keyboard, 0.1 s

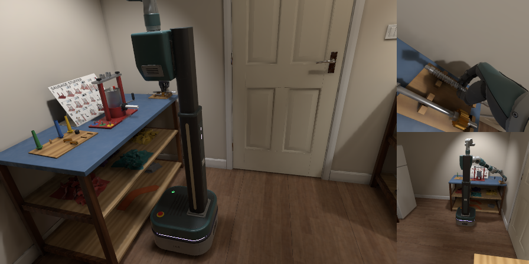R -343 550 2037, 0 100 0, 29 0 96, 10, tips 15 33 124, 23 59 126, 7 59 125, -10 42 56, -22 42 51. Base. Camera 1349, -3 43 90, 100 7 0

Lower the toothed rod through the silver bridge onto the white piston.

> r10 x10
